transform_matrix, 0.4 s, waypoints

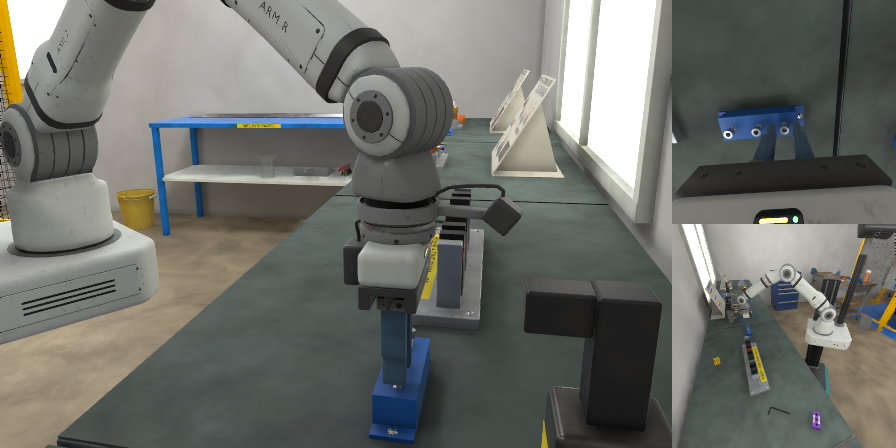R 157 -626 59, 0 0 -100, -83 -56 0, 22. Base. Camera -192 -951 323, 63 73 -27, 75 -66 -2
matrix: 0.563 -0.826 0.000 0.157 -0.826 -0.563 -0.002 -0.626 0.002 0.002 -1.000 0.059; gripper: 0.022
base: 0.000 0.000 0.000

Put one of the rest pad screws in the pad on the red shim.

matrix: 0.566 -0.824 0.000 0.157 -0.824 -0.566 -0.005 -0.626 0.004 0.003 -1.000 0.063; gripper: 0.000
